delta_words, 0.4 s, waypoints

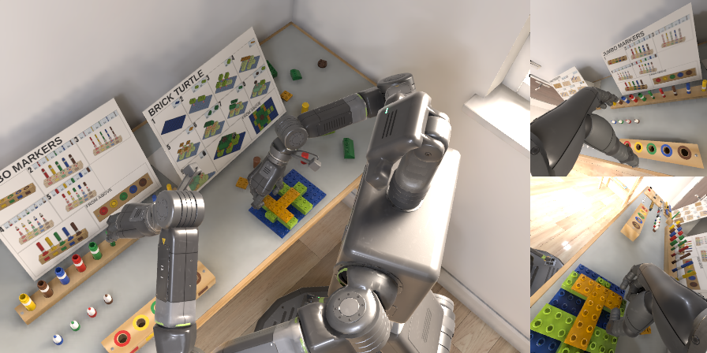R 60 1414 814, 5 100 -2, -70 2 -72, 22, tips 16 21 106, 17 73 107, 6 43 74, -10 40 66, -22 39 59. L -212 1120 556, 0 100 0, 95 0 -32, 96, tips 15 12 123, 21 -106 124, 4 -106 125, -13 -107 122, -28 -104 102. Base. Camera 1455, 3 85 53, 100 -4 0

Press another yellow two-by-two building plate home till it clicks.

R right 2 down 3 away 1 close 18t501511500i501487500m500500500r500500500l500500500 L right 0 tipaway 0 B500500500
